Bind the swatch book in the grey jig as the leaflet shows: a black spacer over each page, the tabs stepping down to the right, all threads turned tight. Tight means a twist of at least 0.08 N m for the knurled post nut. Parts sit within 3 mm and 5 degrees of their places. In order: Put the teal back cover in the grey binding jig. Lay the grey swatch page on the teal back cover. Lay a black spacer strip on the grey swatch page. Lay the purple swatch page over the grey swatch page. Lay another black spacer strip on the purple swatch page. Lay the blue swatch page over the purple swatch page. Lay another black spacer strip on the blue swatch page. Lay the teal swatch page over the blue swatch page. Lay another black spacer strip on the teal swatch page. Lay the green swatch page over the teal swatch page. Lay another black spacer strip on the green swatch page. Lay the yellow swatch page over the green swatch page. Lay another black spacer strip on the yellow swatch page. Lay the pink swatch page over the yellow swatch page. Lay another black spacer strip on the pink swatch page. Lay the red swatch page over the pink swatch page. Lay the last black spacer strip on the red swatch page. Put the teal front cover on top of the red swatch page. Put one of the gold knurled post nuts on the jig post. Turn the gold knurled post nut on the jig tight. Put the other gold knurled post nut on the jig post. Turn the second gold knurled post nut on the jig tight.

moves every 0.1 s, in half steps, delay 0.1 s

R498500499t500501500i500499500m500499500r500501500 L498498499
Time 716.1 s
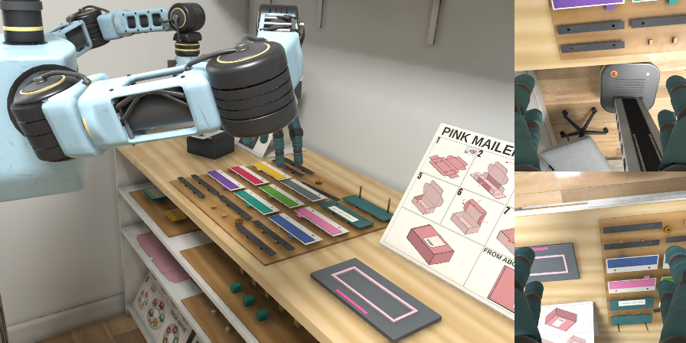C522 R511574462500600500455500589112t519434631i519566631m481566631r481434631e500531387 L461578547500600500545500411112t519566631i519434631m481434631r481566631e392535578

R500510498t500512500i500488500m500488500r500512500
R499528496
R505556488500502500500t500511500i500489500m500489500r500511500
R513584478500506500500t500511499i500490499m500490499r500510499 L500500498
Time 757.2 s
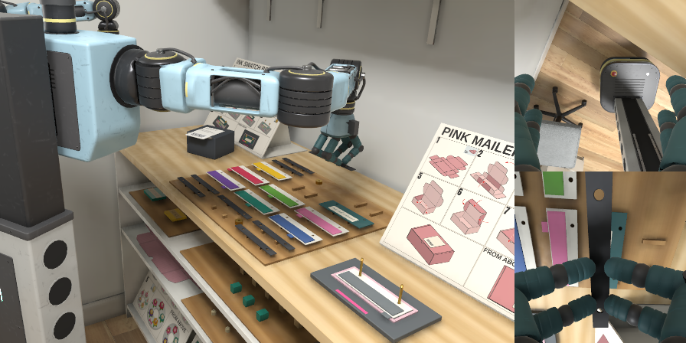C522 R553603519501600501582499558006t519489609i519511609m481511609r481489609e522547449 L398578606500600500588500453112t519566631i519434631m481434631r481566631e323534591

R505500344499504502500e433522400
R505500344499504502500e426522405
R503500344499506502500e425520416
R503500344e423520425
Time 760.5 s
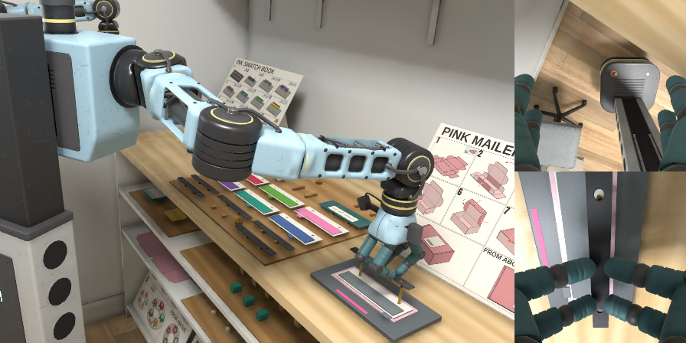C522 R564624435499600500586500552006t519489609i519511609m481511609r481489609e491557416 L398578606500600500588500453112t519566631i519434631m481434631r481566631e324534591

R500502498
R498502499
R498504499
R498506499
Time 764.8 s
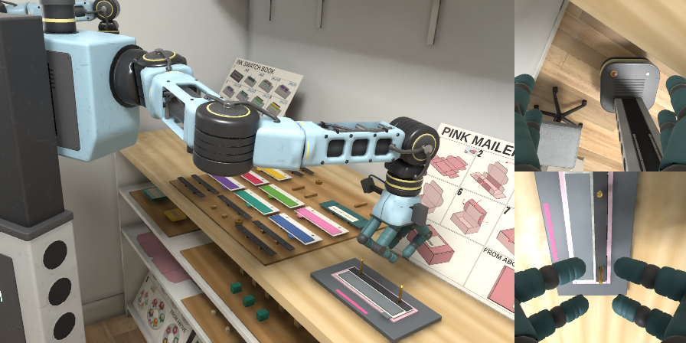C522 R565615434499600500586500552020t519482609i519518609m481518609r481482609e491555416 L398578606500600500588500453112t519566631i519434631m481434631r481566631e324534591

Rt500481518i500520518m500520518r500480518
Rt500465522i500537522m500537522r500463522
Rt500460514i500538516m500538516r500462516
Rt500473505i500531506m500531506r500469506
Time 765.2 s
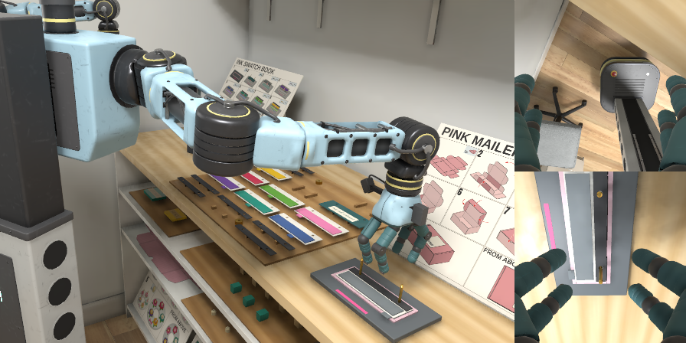C522 R565615434499600500586500552070t519456630i519542629m481542629r481458629e491555416 L398578606500600500588500453112t519566631i519434631m481434631r481566631e324534591

hold
Rt500495499i500508499m500508499
hold
R496496501t500504500i500494500m500494500r500505500
R495482505t500512500i500488500m500488500r500512500
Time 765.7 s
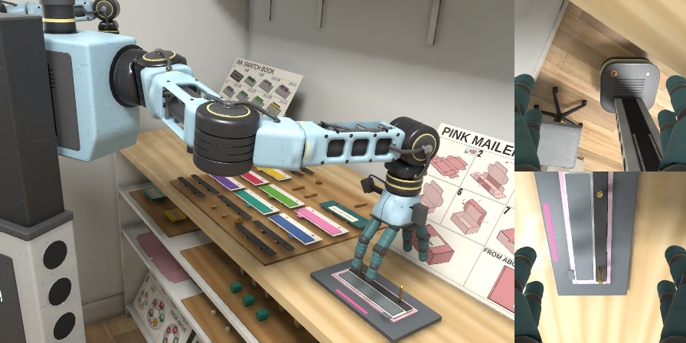C522 R565615434499600500586500552112t519435631i519566631m481565631r481434631e491555416 L398578606500600500588500453112t519566631i519434631m481434631r481566631e324534591

R491464515t500512500
R480450542t500511499i500489499m500490499r500510499
R467444573t500511499i500489499m500490499r500510499
R454450603t500511500i500489500m500489500r500511500e498500499
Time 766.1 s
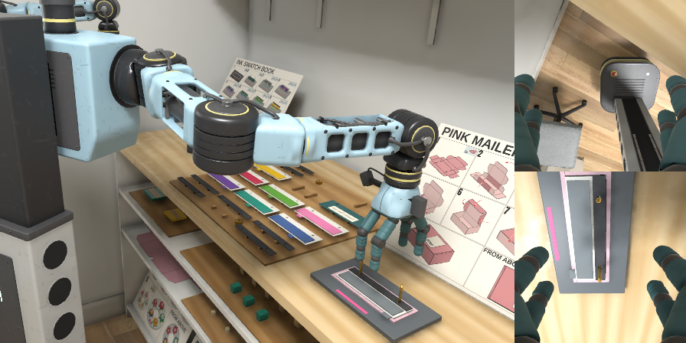C522 R564611436500600500586500552089t519448631i519553631m481554631r481446632e491554415 L398578606500600500588500453112t519566631i519434631m481434631r481566631e324534591

R445460622t500513500i500488500m500488500r500512500
R441474633t500506500i500489500m500488500r500512500
R438484638t500505500i500495500m500495500r500504500
R437492640t500503500i500495500m500495500r500505500
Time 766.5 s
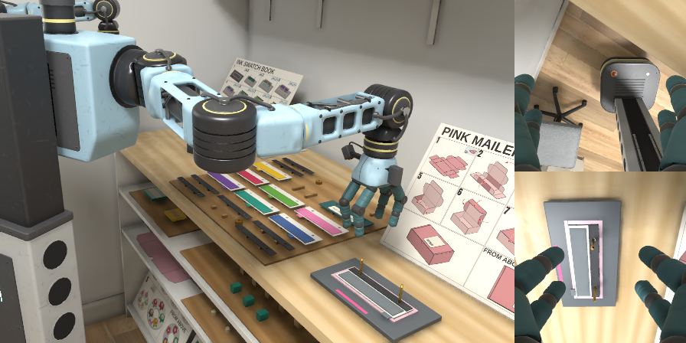C522 R558605451500600500586500552065t519461631i519542631m481542631r481457631e491554415 L398578606500600500588500453112t519566631i519434631m481434631r481566631e324534591

R436496643t500504500i500496500m500496500r500504500e542502526
R436498643t500509499i500487499m500487499r500513499
R436500643t500503500i500496500m500496500r500504500
R435500641t500498500i500502500m500501500r500499500
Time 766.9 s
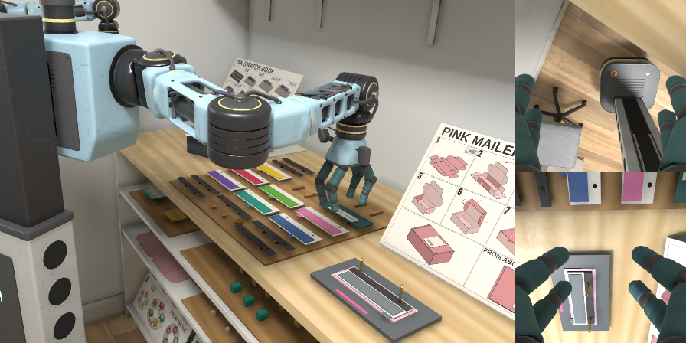C522 R548603475500600500586500552051t519466631i519534631m481534631r481465631e497553419 L398578606500600500588500453112t519566631i519434631m481434631r481566631e324534591

R433500641m500505500
R431498642i500504500
R431500640500500500500
R426500637
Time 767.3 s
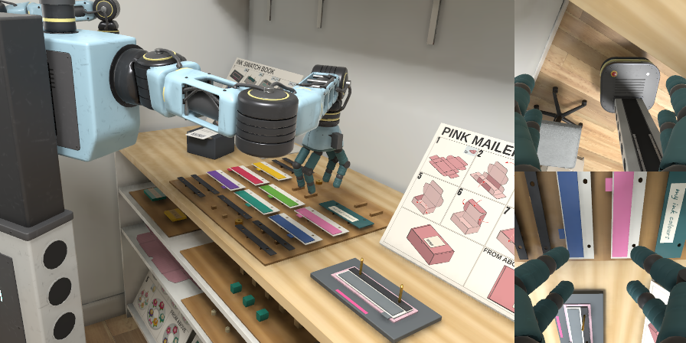C522 R538603497500600500586500552054t519465631i519535631m481535631r481465631e507551427 L398578606500600500588500453112t519566631i519434631m481434631r481566631e324534591

R421500636
R414498632
R409498627
R403500622
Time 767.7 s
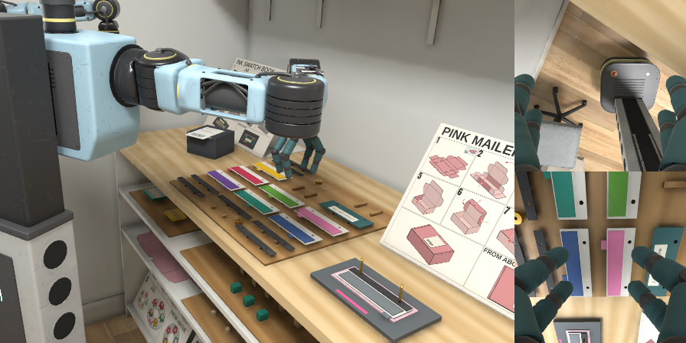C522 R527603518500600499586500552054t519465631i519535631m481535631r481465631e519548442 L398578606500600500588500453112t519566631i519434631m481434631r481566631e324534591

R399500619
R394500618e529480637
R391500615
R391504613
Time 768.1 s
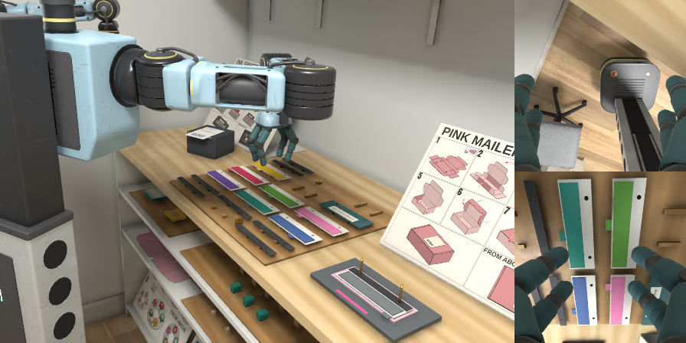C522 R513603537500600499586501552054t519465631i519535631m481535631r481465631e526546462 L398578606500600500588500453112t519566631i519434631m481434631r481566631e324534591

R393510612
R394524610
R399542605e476502638
R412566591
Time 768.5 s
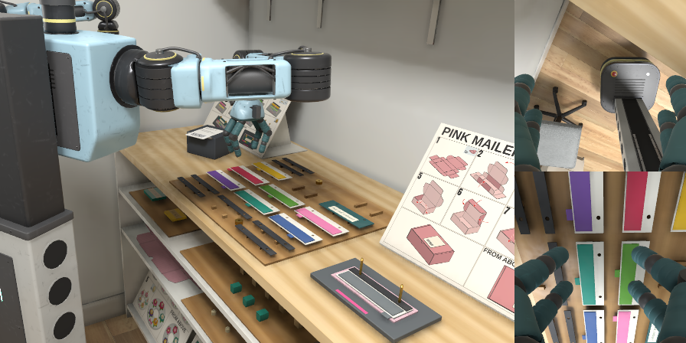C522 R497605554500600499586501552054t519465631i519535631m481535631r481465631e526543484 L398578606500600500588500453112t519566631i519434631m481434631r481566631e324534591

R428582572
R452582547
R474570525
R488548509
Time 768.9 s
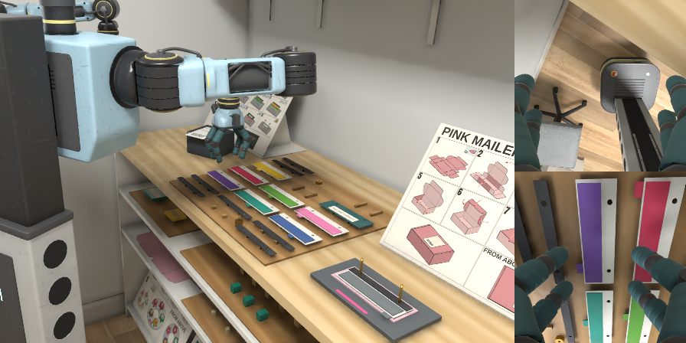C522 R485616567500600499586501552055t519465631i519535631m481535631r481465631e522546502 L398578606500600500588500453112t519566631i519434631m481434631r481566631e324534591

hold
hold
R500504500502500500500
hold
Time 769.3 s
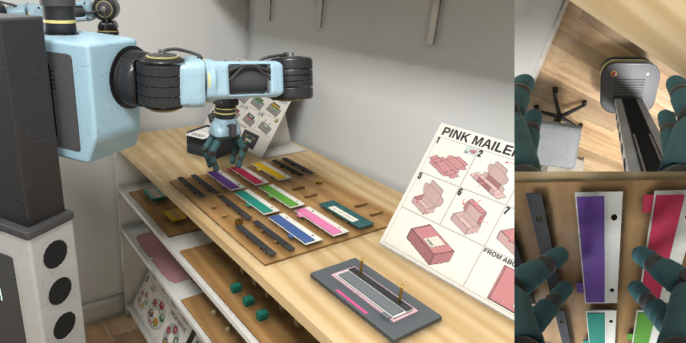C522 R483621568499600500586501552055t519465631i519535631m481535631r481465631e521549504 L398578606500600500588500453112t519566631i519434631m481434631r481566631e323534591

hold
R500512494
R502526491
R503542489
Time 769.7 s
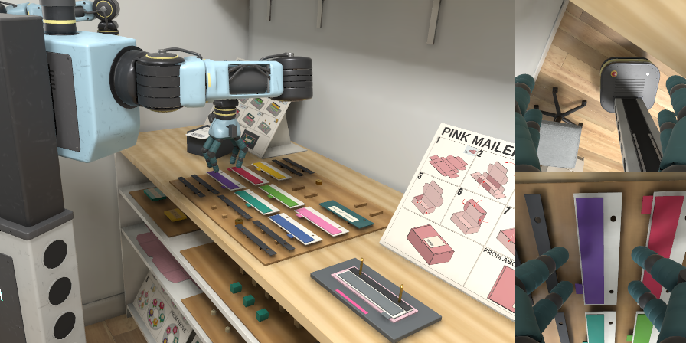C522 R483622568500600500586500552055t519465631i519535631m481535631r481465631e521549504 L398578606500600500588500453112t519566631i519434631m481434631r481566631e323534591

R505550488
R504546491
R502536493
R501522496
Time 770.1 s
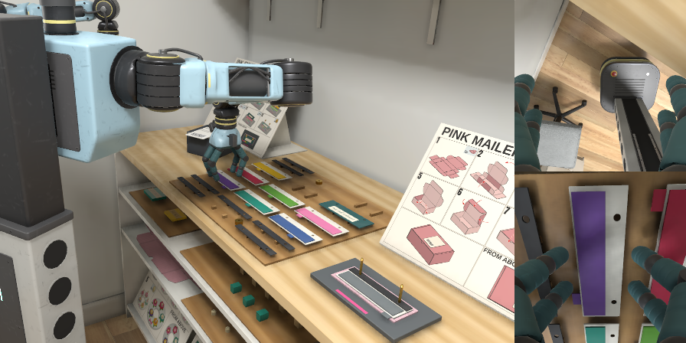C522 R484629567500600500586500552055t519465631i519535631m481535631r481465631e521552503 L398578606500600500588500453112t519566631i519434631m481434631r481566631e323534591

hold
hold
hold
hold
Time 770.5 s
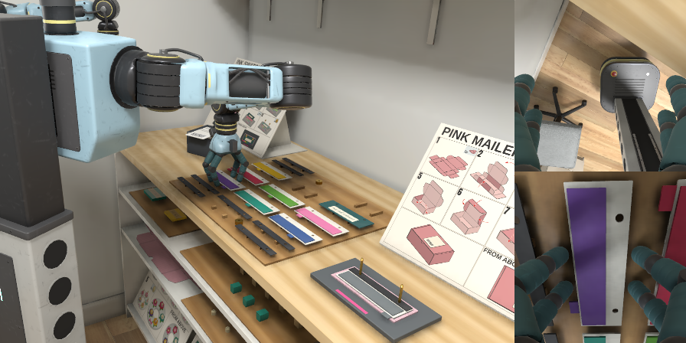C522 R484632567500600500586500552055t519465631i519535631m481535631r481465631e521554503 L398578606500600500588500453112t519566631i519434631m481434631r481566631e323534591

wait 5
Rt500505500i500495500m500495500r500505500
hold
Rt500501500i500499500m500499500r500501500
Rt500503499i500494499m500494499r500506499
Rt500503500
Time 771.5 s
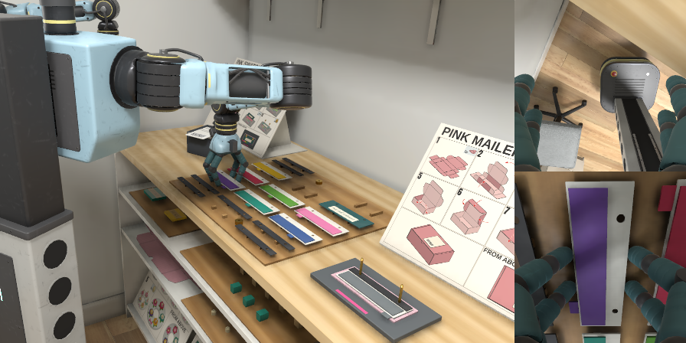C522 R484632567500600500586500552047t519468631i519532631m481532631r481468631e521554503 L398578606500600500588500453112t519566631i519434631m481434631r481566631e323534591

hold
Rt500503500
Rm500496500
R501490498
R501472498e501486498
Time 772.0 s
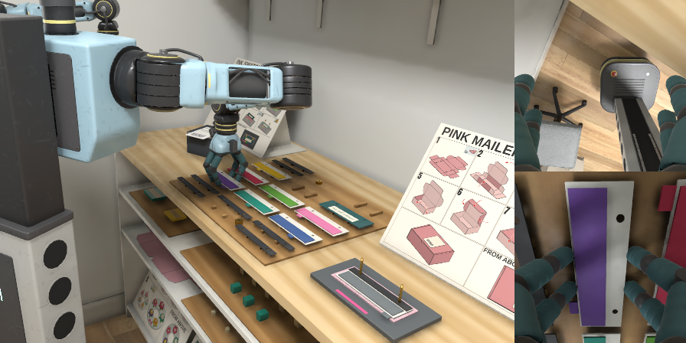C522 R484632567500600500586500552045t519469631i519530631m481530631r481469631e521554503 L398578606500600500588500453112t519566631i519434631m481434631r481566631e323534591

R507444496e506472490 Le500502502
R514414492e511458481
R533394483500496500500
R555384473500492500500
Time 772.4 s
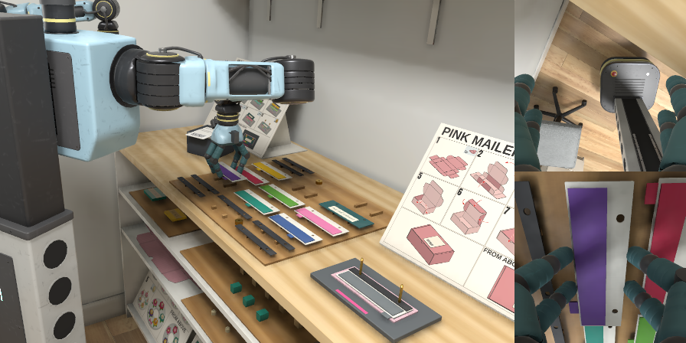C522 R486623566500600500586500552045t519469631i519530631m481530631r481469631e522550502 L398578606500600500588500453112t519566631i519434631m481434631r481566631e323534591

R581392463500486500500
R602408455498482500500
R621432448498478500500
R630458444498476500500
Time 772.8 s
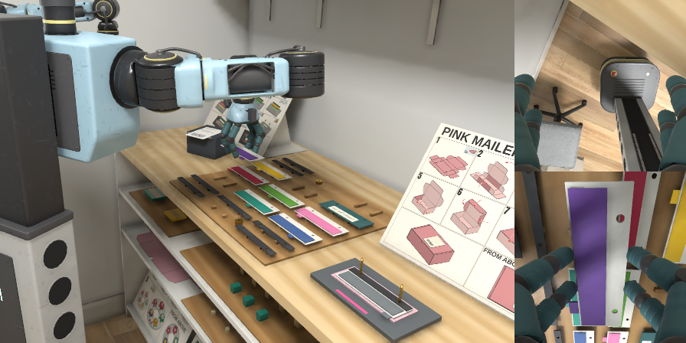C522 R498607561500600501582500558045t519469631i519530631m481530631r481469631e525544491 L398578606500600500588500453112t519566631i519434631m481434631r481566631e324535591

R637476440498474500500e509500415
R639490439500474500500e504498420
R641496439500474498500
R641498439500476498500
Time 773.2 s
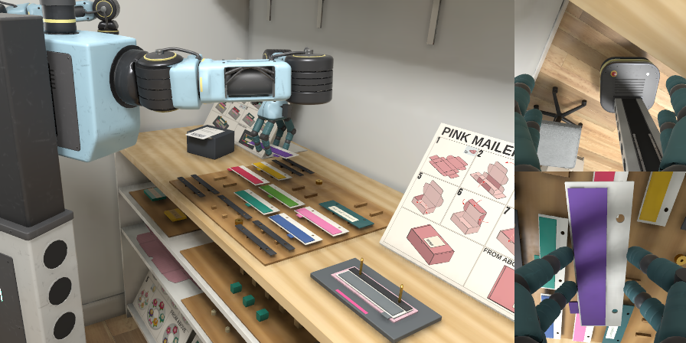C522 R519603552499600501573501568045t519469631i519530631m481530631r481469631e527544477 L398578606500600500588500453112t519566631i519434631m481434631r481566631e324535591

R637500440500478498500
R631500441500480498500
R617500449500484498500
R593498460500488498500
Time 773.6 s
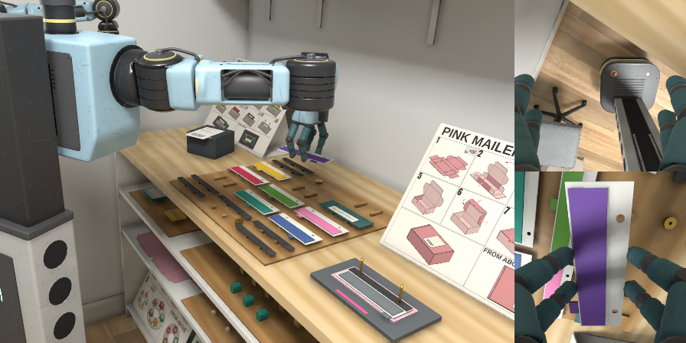C522 R540603544499600501565500576045t519469631i519530631m481530631r481469631e527545469 L398578606500600500588500453112t519566631i519434631m481434631r481566631e323535591

R563498471
R535500483
hold
hold
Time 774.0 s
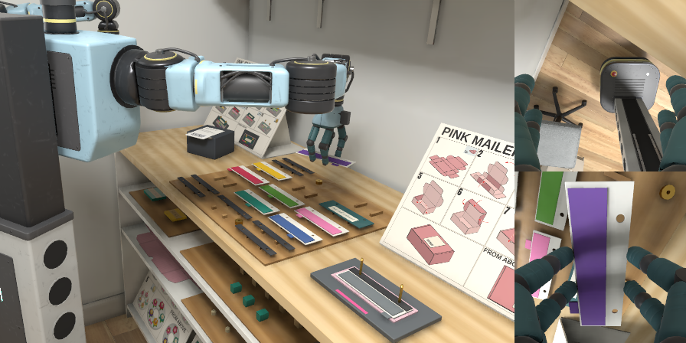C522 R550603539499600500562500579045t519469631i519530631m481530631r481469631e526545466 L398578606500600500588500453112t519566631i519434631m481434631r481566631e324535591

R500498498
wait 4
R496498499
hold
hold
hold
B499499499
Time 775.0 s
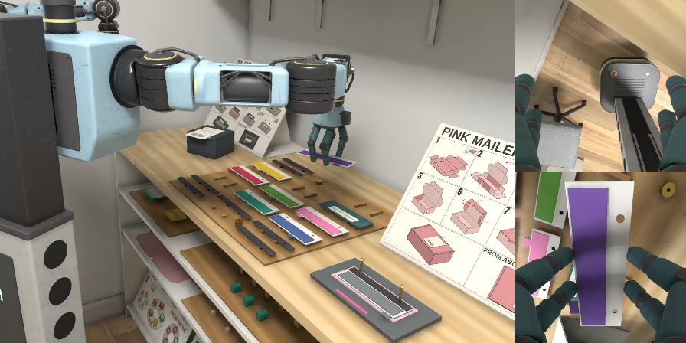C522 R550603539500600500562500579045t519469631i519530631m481530631r481469631e526545466 L398578606500600500588500453112t519566631i519434631m481434631r481566631e324535591

B494496491
B483489477
B469480460
B458473447
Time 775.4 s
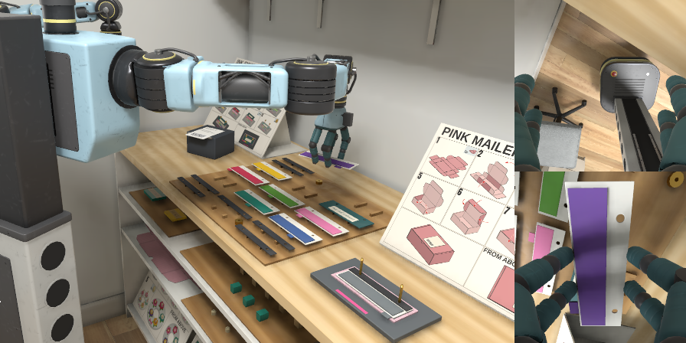C522 R551603533500600499564501577045t519469631i519530631m481530631r481469631e526545459 L401579604500600499587499450112t519566631i519434631m481434631r481566631e327535590

B451470438
B448468433
B449469433
B453471439
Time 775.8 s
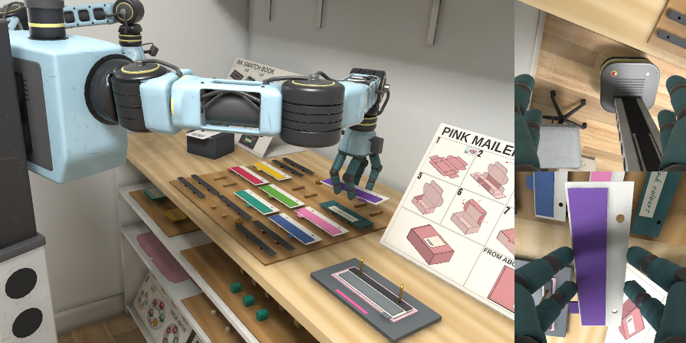C522 R558603481500600501576500565045t519469631i519530631m481530631r481469631e520545414 L422577576500600500577500436112t519566631i519434631m481434631r481566631e346534578

B461476449
B472482463
B484490479
hold
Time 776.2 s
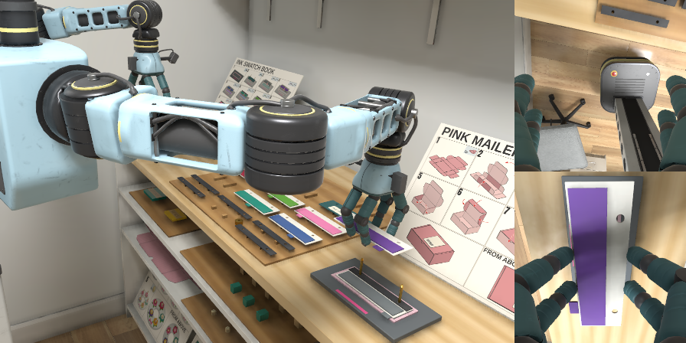C522 R556603437500600501585500553045t519469631i519530631m481530631r481469631e508545377 L436577551500600500566500425112t519566631i519434631m481434631r481566631e361535565

hold
hold
hold
hold
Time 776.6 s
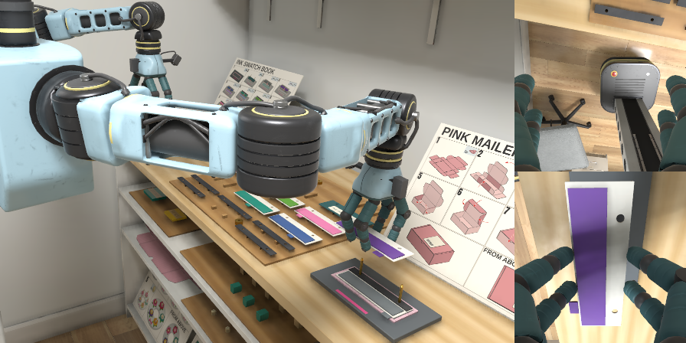C522 R555603435500600500586500552045t519469631i519530631m481530631r481469631e507545375 L437578552500600499566500425112t519566631i519434631m481434631r481566631e362535564

hold
hold
hold
R497512505
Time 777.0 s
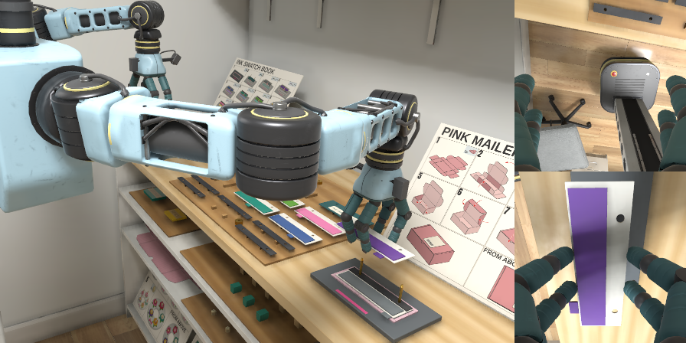C522 R555603434500600500586500552045t519469631i519530631m481530631r481469631e507545374 L437578550500600500566500424112t519566631i519434631m481434631r481566631e362535564

R497526505
R495552503
R497572503
R496576501
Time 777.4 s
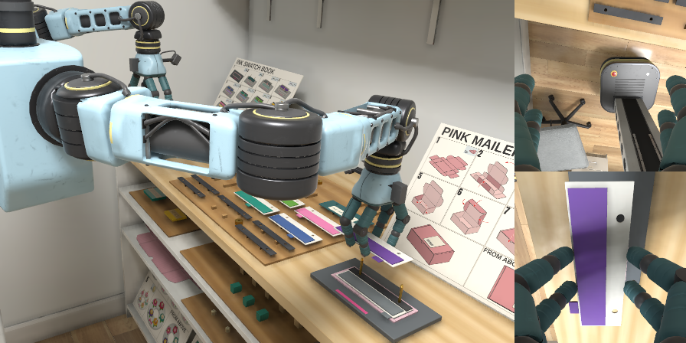C522 R555607435500600500586500552045t519469631i519530631m481530631r481469631e507546375 L437578551500600500566500424112t519566631i519434631m481434631r481566631e362535564

R498566500
R498548500500498498500
R498534499
hold
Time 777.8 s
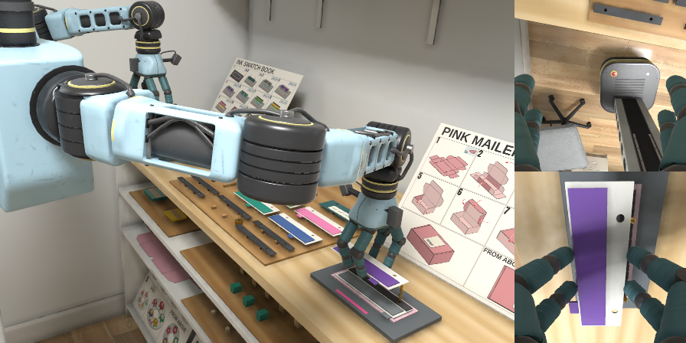C522 R555617435500600500586500552045t519469631i519530631m481530631r481469631e508548376 L437578551500600500566500424112t519566631i519434631m481434631r481566631e362535564

R498508499500500500500
R498502500
hold
hold
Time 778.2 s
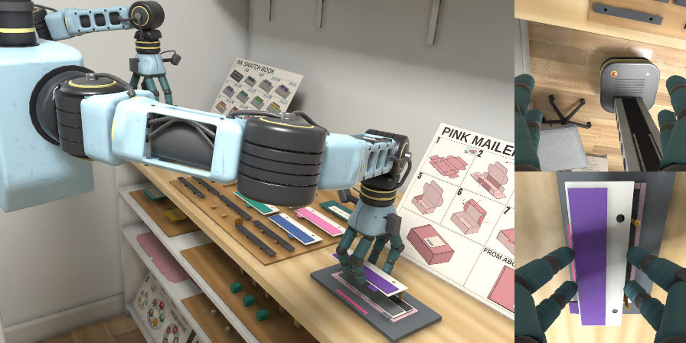C522 R555620435500600500585500552045t519469631i519530631m481530631r481469631e508549376 L437578551500600500566500424112t519566631i519434631m481434631r481566631e362535564

hold
R506498500
R515498502
R519498503
R519500503
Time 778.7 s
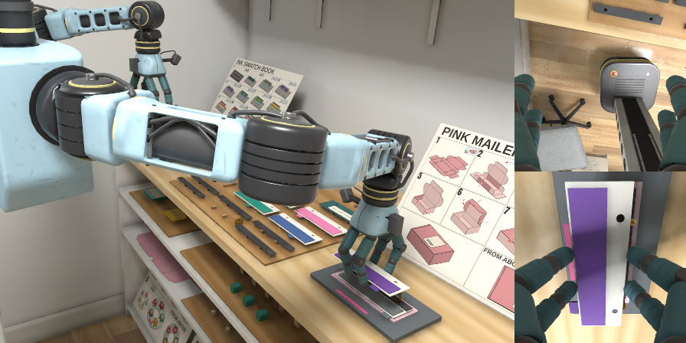C522 R556620435500600500585500552045t519469631i519530631m481530631r481469631e509549377 L437578551500600500566500424112t519566631i519434631m481434631r481566631e362535564

R513500503
R509500502
R502500500
R500502500
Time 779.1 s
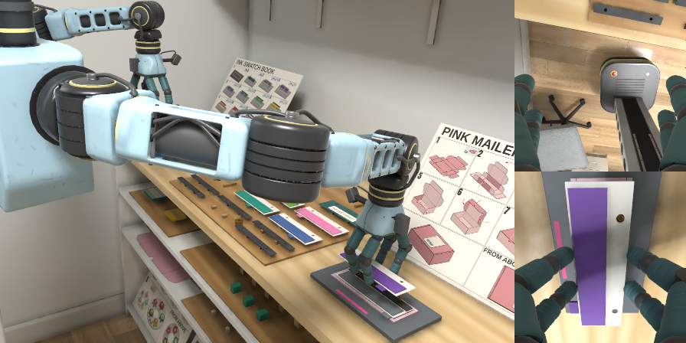C522 R559620436500600500585500552045t519469631i519530631m481530631r481469631e509549379 L437578551500600500566500424112t519566631i519434631m481434631r481566631e362535564

hold
R498504499
R498506499
R498508499
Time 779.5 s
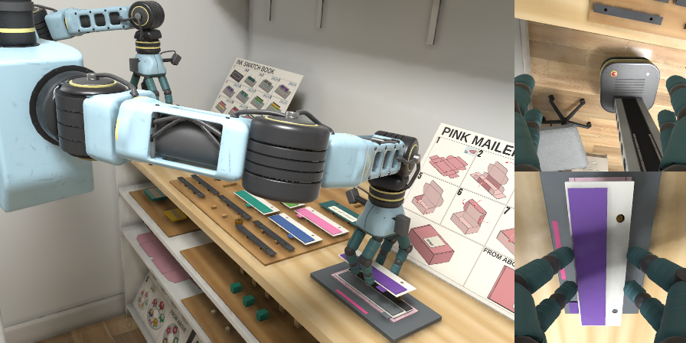C522 R559621436500600500585500552045t519469631i519530631m481530631r481469631e510549380 L437578551500600500566500424112t519566631i519434631m481434631r481566631e362535564

hold
hold
hold
hold
R498508499
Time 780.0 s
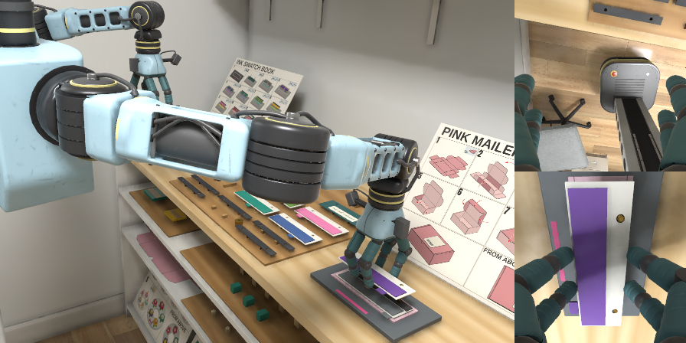C522 R559622436500600500585500552045t519469631i519530631m481530631r481469631e510550380 L437578551500600500566500424112t519566631i519434631m481434631r481566631e362535564

R498516499
R498528499
R498532500
R498534500
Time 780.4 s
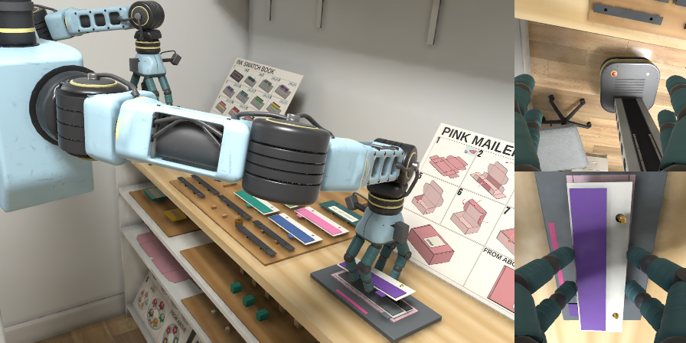C522 R559625436500600500585500552044t519470631i519530631m481530631r481469631e510550380 L437578551500600500566500424112t519566631i519434631m481434631r481566631e362535564

R498528500
R498518499
Rt500500501i500497500m500498500r500503500
Ri500498500
